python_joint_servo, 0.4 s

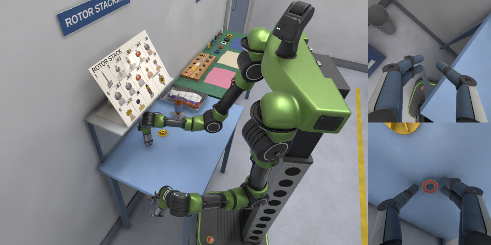R joints -8 16 82 -34 -80 -114, 606 -205 19, 1 4 -100, -55 84 3, 43, tips 0 -30 146, 12 29 147, -12 29 146. L joints 23 -13 125 50 -90 82, 464 262 107, 47 0 -88, 23 -97 12, 24, tips 0 21 146, 12 -20 147, -12 -20 146. Torso joints 638. Base. Camera 303 767 1153, 6 -71 -70, -99 -10 2
right.servo_j([-0.135, 0.288, 1.431, -0.594, -1.399, -1.993])
right.gripper.move(0.043)
right.move_thumb(0.000, -0.030, 0.146)
right.move_index(0.012, 0.029, 0.147)
right.move_middle(-0.012, 0.029, 0.146)
left.servo_j([0.394, -0.232, 2.177, 0.873, -1.574, 1.438])
left.gripper.move(0.024)
left.move_thumb(0.000, 0.021, 0.146)
left.move_index(0.012, -0.020, 0.147)
left.move_middle(-0.012, -0.020, 0.146)
torso.move(0.638)
base.move(0.000, 0.000, 0.000)

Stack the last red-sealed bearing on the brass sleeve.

right.servo_j([-0.134, 0.296, 1.408, -0.595, -1.390, -1.988])
right.gripper.move(0.041)
right.move_thumb(0.000, -0.029, 0.145)
left.servo_j([0.393, -0.230, 2.175, 0.872, -1.574, 1.440])
left.move_middle(-0.012, -0.019, 0.146)
